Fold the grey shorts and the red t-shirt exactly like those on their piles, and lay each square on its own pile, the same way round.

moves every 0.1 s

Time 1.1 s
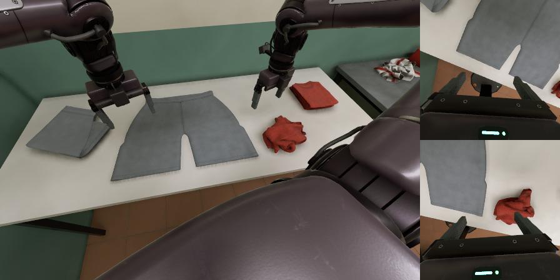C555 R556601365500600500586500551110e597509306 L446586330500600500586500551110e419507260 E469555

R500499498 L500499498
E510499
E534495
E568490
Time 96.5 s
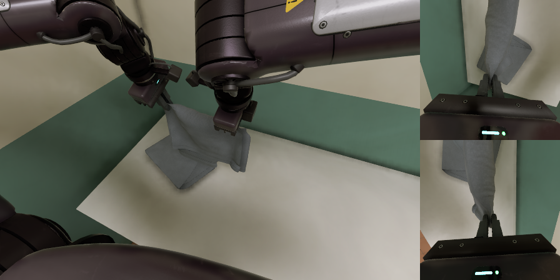C549 R519574327515593534540463584007e569489263 L471573350516593534460538416008e398511286 E514549

hold
hold
hold
hold
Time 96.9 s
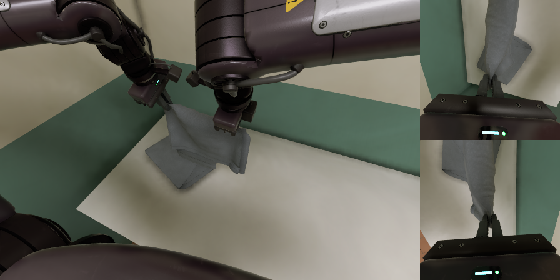C549 R519574327515593534540463584007e569489263 L471573350516593534460538416008e398511286 E514549

hold
hold
hold
hold
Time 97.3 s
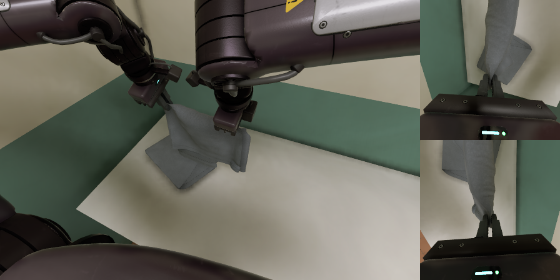C549 R519574327515593534540463584007e569489263 L471573350516593534460538416008e398511286 E514549

hold
hold
hold
hold
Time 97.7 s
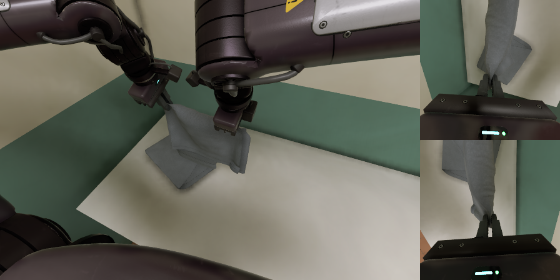C549 R519574327515593534540463584007e569489263 L471573350516593534460538416008e398511286 E514549

hold
R500499505501500500500 L501499507501501500500
R499499511501501501500 L502499516
R498500516501502502500 L502499521501501501500
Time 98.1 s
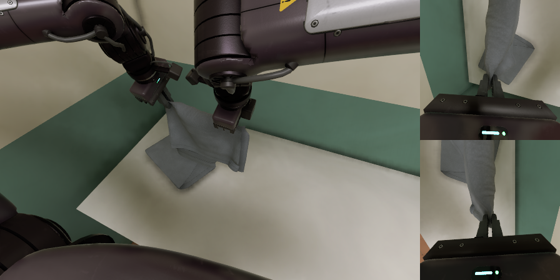C549 R519574330515593535541462583007e569490265 L471573354517592535459538417008e399511288 E514549

R498500518502502502500 L502499524502502501500
R498499519503502501500 L503499526503503500500
R498498519503502501500 L502499526503502500500
R497498520503502502500 L502498528502502501500e514502516
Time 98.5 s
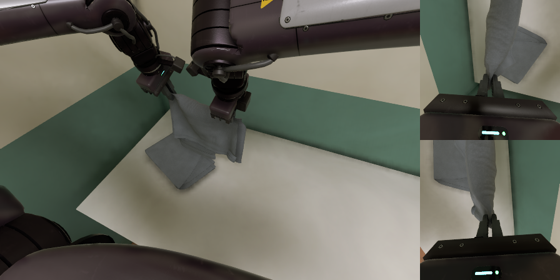C549 R518574337515592537544461581007e565492267 L472574364517592536456540420008e403510291 E514549

R498499522503502503500 L503498530502503501500
R499500523503503503500 L504499531503503501500
R499499523503503502500 L504499531504503501500
R498499523503503502500e488507508 L503499530504503501500e515507517
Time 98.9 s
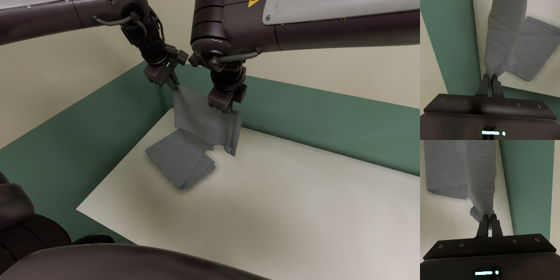C549 R517574349513591540550459577007e562495271 L473574380517591539451542423008e410510298 E514549

R498499522503503503500e489507508 L503498529503503501500
R499499521503503503500 L504499529503504501500
R500499521504503503500 L505499529504504501500
R501499521504503503500 L505499527504503501500
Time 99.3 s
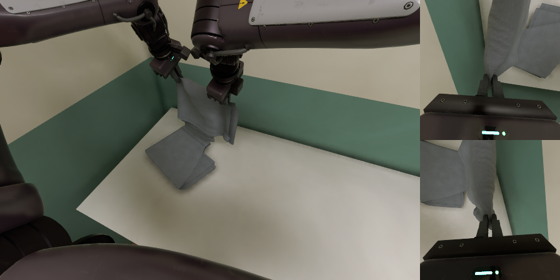C549 R516574360511590543555458572007e559498274 L474574394518589541446544428008e418512304 E514549

R500500519503503503500 L505499525503503501500
R500499518504503503500 L505499523503504501500
R501499517504504503500 L504499522504504501500e517510513
R502500515504504503500 L504500520504504501500
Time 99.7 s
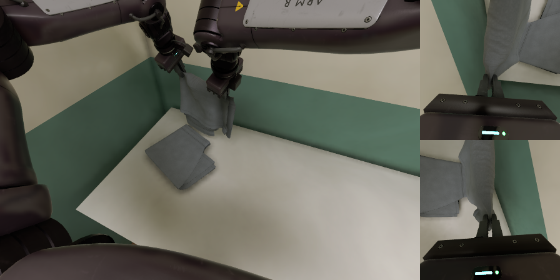C549 R516575368509588547561458567007e556502277 L476574405519588544442546433008e425514308 E514549

R502500513504503503500 L504501518504504501500
R503499512504503503500 L505500515504503501500
R504500511503504503500 L505499513503503501500
R504500509503504503500 L505500511503504501500
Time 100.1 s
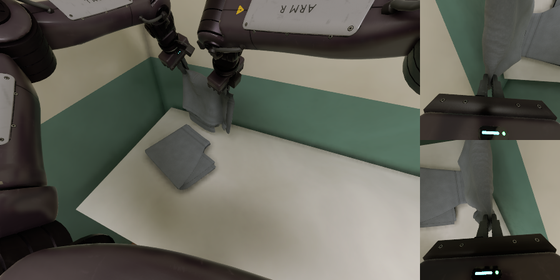C549 R516575375508586550566458562007e556505279 L478575413520586547438548438008e430516311 E514549

R504500508503503502500 L504500509504503501500
R505501506 L504501507503502500500
R505503505502500500500 L504503506
R505504504 L505504505501500500500
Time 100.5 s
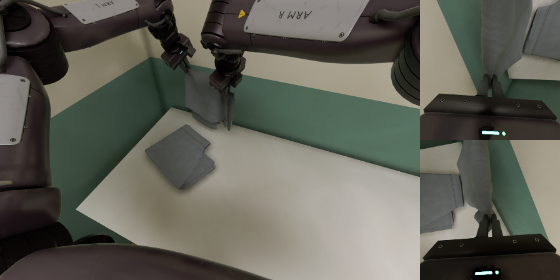C549 R518576379508585552568457559007e556507281 L479576417522585549435550442008e433518313 E514549

R505505503 L506505503
R505505502 L505506502501500500500
R505506501e498505503 L504505501
R504505501501501500500e498505502 L504505500
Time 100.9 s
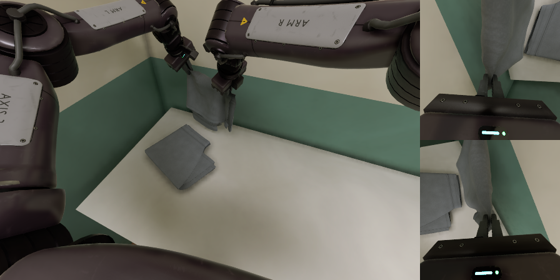C549 R519579380508585553568457559007e557509281 L481579419521584549435550442008e435520314 E514549

R504504500e500505502 L504505500501500500500
R504504499501500501500 L503504499
R504503499 L503503498501500500500
R503501498501500500500
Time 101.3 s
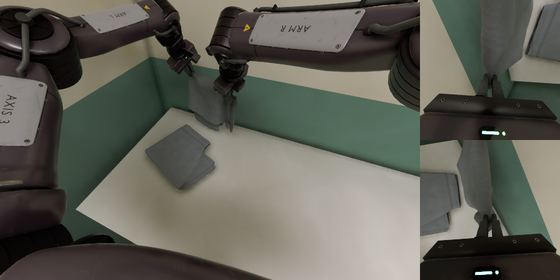C549 R521582381508584553568456559007e558509282 L483582419522584550435550443008e436521315 E514549

hold
hold
hold
R501499498
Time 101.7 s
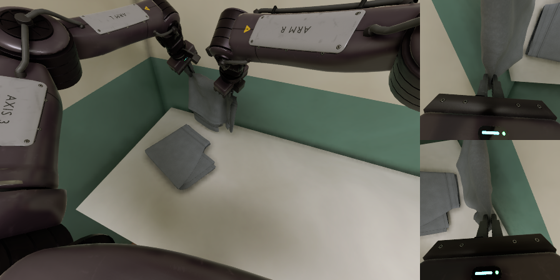C549 R521582381508584554568456558007e558509282 L483582419522584550435551443008e436521315 E514549

hold
hold
hold
hold
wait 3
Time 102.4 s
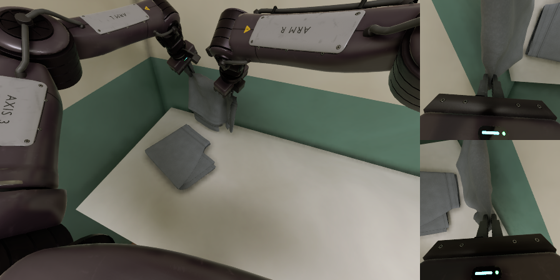C549 R521582381508584554568456559007e558509282 L483582419522584550435551443008e436521315 E514549

hold
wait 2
R499500497 L498500496
R498502495 L497502495
R497504494 L496504494
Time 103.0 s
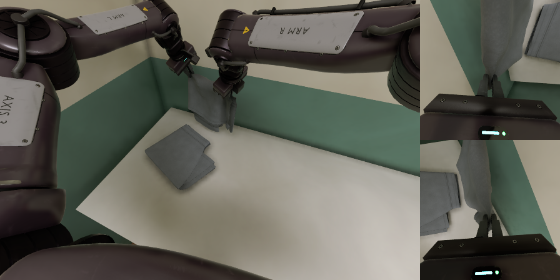C549 R521583381508584554568456559007e558509282 L482583419522584550435551443008e434521315 E514549

R496505494 L496505494
R496506493 L496505493
R495506493 L495506492
R495507492 L494507492
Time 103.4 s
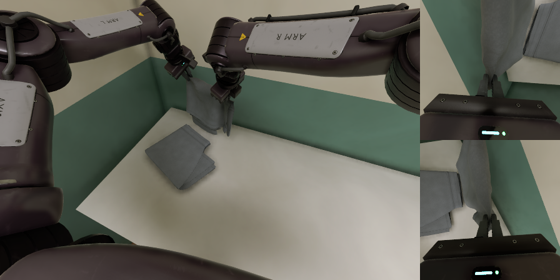C549 R518586379508584554568456558007e558510282 L480586417522584550435551443008e430522314 E514549

R494508492 L494508492
R494509491 L493509491
R494510490501501500500 L493510491501500499500
R494510491 L493511490
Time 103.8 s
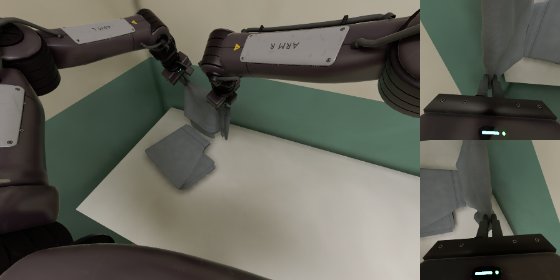C549 R515590376509584554568456558007e557511283 L477590414522584550436551443008e424524313 E514549

R493511490501500500500 L493511490
R493512490 L493512490501500500500
R493514489501500501500e494505503 L492514489
R492515489502500500500 L492515489501500500500
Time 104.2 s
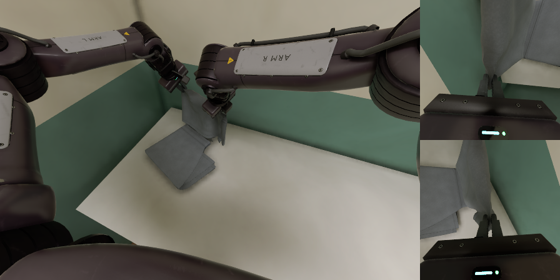C549 R512597372508583555568455558007e557512284 L473596410522583551436552443008e418526311 E514549

R492515490 L492515489
R492516490 L492516489502500499500e490506497
R492516489501500500500e497514507 L492516490
R492515488502500500500e500517508 L491514489
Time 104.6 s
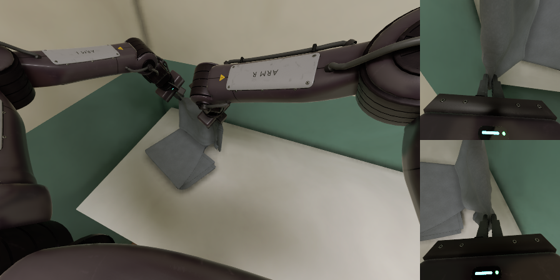C549 R508604368509582556568454557007e555516286 L469604406523582552437554444008e412529308 E514549

R491512489e501518508 L491513488501500500500
R491510488502501500500e499517507 L491511488502500499500e485515495
R491510488503501500500e497513505 L490510488502500499500e485516494
R490510488e496513505 L489509488502500500500
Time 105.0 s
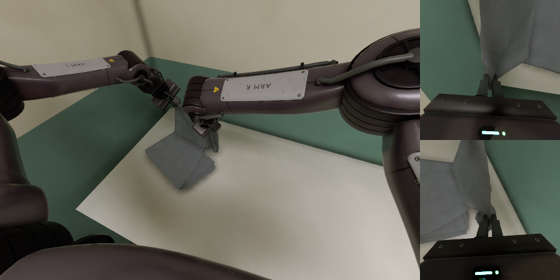C549 R504609364509581558568452555007e555522288 L465609402524581554437555445008e405533305 E514549

R490507488502500500500e497514505 L491506489502500500500
R491506488e496512504 L492506489502500499500
R493506489501500500500 L493506490e490511494
R493504491 L493505490501500500500e491511494
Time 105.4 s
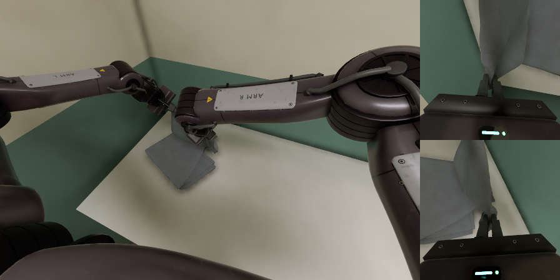C549 R499613360509579560568451555007e554526290 L461613398525579556438557446008e399537301 E514549

R494503492501500500500 L493503492501500500500e493508495
R497501495 L496500495
L500499497
hold
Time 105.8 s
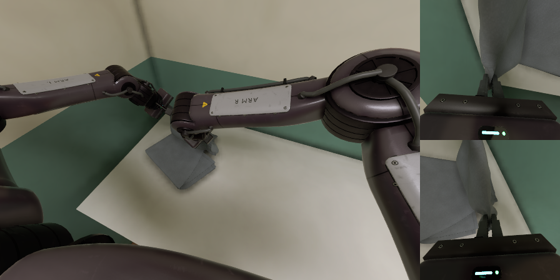C549 R498614358509579561568451554007e553526290 L459614396525579556438558447008e397539299 E514549

hold
R501499498
hold
L500498499
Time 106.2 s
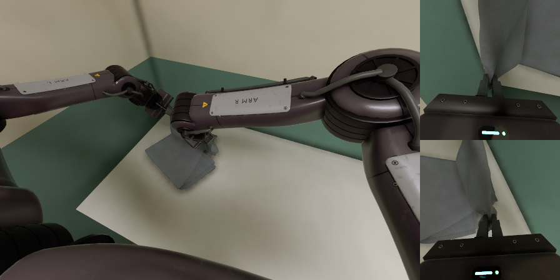C549 R498614358509579561568451554007e553526290 L459614396525579556438557447008e397539299 E514549

L500498500
hold
R501499499501501500500 L500499499
hold
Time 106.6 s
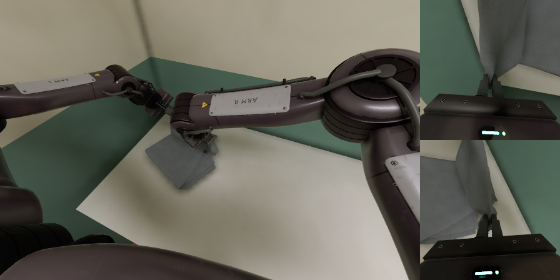C549 R498614358509579561568450554007e553526290 L459614396525579556438557447008e397539299 E514549

hold
hold
hold
R503499499 L503499499 B500500501
R505499499 L506499500 B499501503
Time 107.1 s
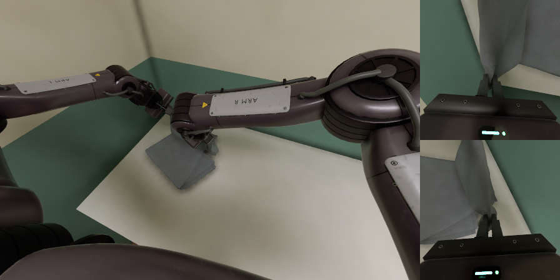C549 R498614358510579561568450554007e553526290 L459614396525579556438557447008e397539300 E514549

R508499499500501500500 L510498501501501500500 B498502505
R511498500 L513498502501502500500 B497503507
R514498500500502500500 L516498503500502500500 B497504509
R518499501501503500500 L520499504500502500500 B496505511
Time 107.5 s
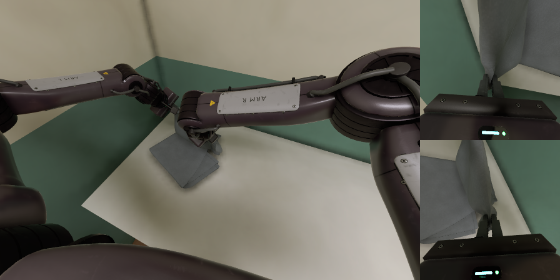C549 R503614359511579560569450552007e557526290 L465614398526579556437558448008e401538303 E514549

R521499502501503500500 L524499506501503500500 B495506513
R524499502500503500500 L528499506501503500500 B494506515
R525498501500503500500e514498499 L530498506500503500500 B494507517
R528499501500504500500e514497498 L533498506500504500500 B493507518
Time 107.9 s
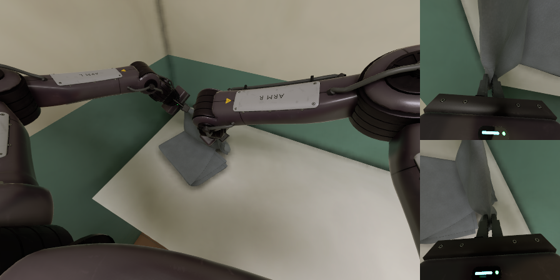C549 R513614360514579560572450549007e563525289 L477614401529579554434557451008e409538309 E514549

R530499502501505500500e516498498 L535498506501504500500 B492508519
R532498502501505500500e519498497 L537499506501504500500 B492508521
R533498500500504500500 L539498506501504500500 B492509522
R535499500500504500500 L541498506500505500500 B492509522
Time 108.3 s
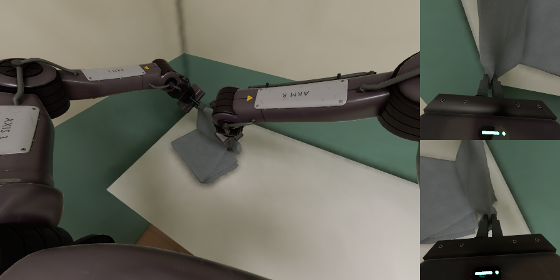C549 R527614361518579559575450544007e572524288 L494614404532579552431558456008e421538316 E514549

R536500500500505500500 L543498505500505500500e537502514 B491509522
R536499499500505500500 L543499504501505500500e538501512 B491509523
R536498498501505500500 L543498503501504500500 B491510524
R535498497501505500500e519498493 L542498502501504500500 B491510524
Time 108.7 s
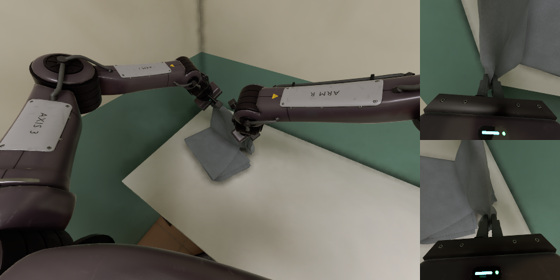C549 R541614361521579558578450539007e580523285 L510614406536579550428558460008e434538319 E514549

R535499497500505500500e518498493 L542499502501505500500 B491509523
R534499497500505500500e518500493 L541499501500505500500 B492509522
R534499496500505500500e518501492 L540498500500504500500 B492509522
R532499496500504500500e517501492 L538499499501504500500 B492509521
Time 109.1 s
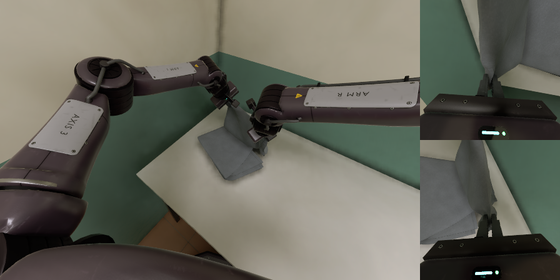C549 R557614360526579556581451533007e590522281 L530614407539579547425557466008e451540322 E514549

R529499495500504500500e516501492 L535499499501504500500 B493508520
R527498495501504500500e514500492 L533498498501504500500 B493507519
R526499495501504499500 L531499498500503500500 B493507517
R524499495500503499500 L528499498500503500500 B494506515
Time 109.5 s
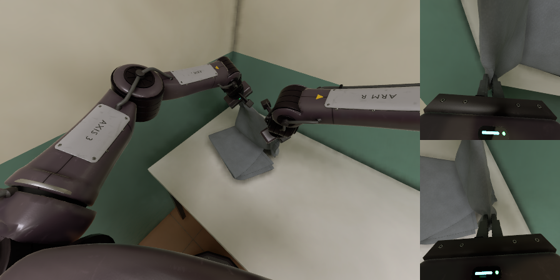C549 R569614359529579555582450528007e596521277 L545614408542579545424557470008e466543320 E514549

R520499495500503500500 L524498497501503500500 B495506513
R517499496 L520499497501502500500 B496505512
R514499497500502500500 L516499497 B496504510
R510499497 L512499497501501499500 B497503508
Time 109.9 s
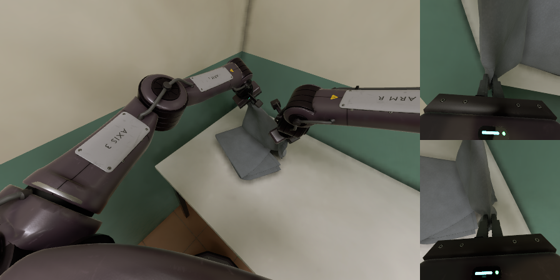C549 R576614358530579553583450526007e600522274 L554614407543579544423557473008e478546316 E514549

R508499497500502500500 L508499497 B498502506
R504498498 L503498497500501500500
R501499499 L500499498
hold
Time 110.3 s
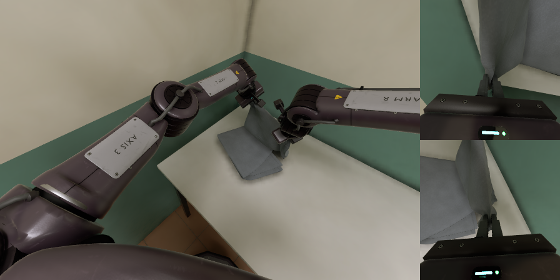C549 R578614357531579553583451525007e601522273 L556614407544579543422557474008e482549314 E514549

L498499497
hold
hold
hold
hold
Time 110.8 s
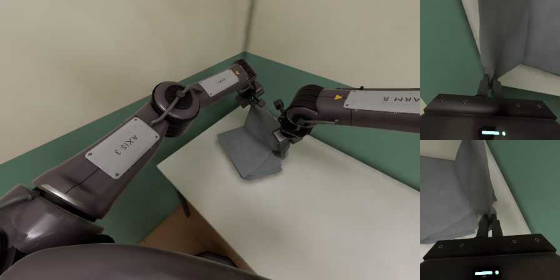C549 R578614357531579553583451525007e601522273 L556614407544579543423557474008e483549314 E514549

L497498496
R498499499 L496499496
R496499498498501499500 L495499496
R495499497496501498500 L493499495500500499500
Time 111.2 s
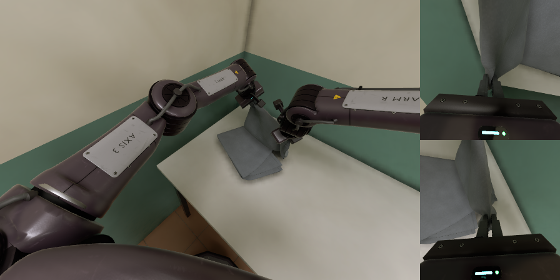C549 R577614357532580552583451525007e600522274 L556614407544579543422557474008e481548314 E514549

R494499497496501497500 L492499494
R494499497496502497500 L491499495500501499500
R493499496495502497500 L492499494500501499500
R493500496494502497500 L492500494499500498500
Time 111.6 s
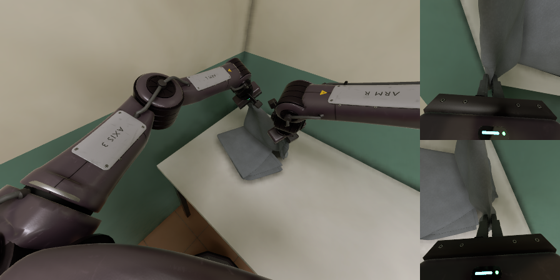C549 R576614356535581546582449527007e595522277 L554614406545579543423558474008e474546317 E514549

R493500496494502497500 L491501494
R493501496494502496500 L490501495
R492501496494502496500 L491500494499501499500
R491501496493502496500 L491501494499501498500
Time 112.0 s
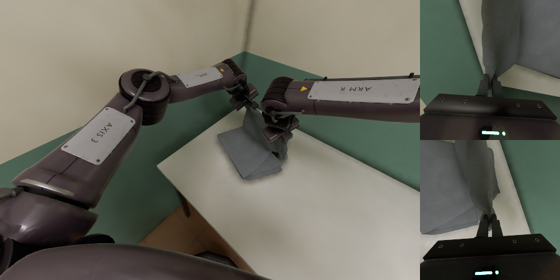C549 R572615355541584536580448530007e588522282 L550615404546578541424559473008e467545319 E514549

R492501495493502496500 L491501495
R491502495493502496500 L491502494500500498500
R491502495492502496500e473503510 L491501494499501498500
R491503495494502497500e475501508 L490502494
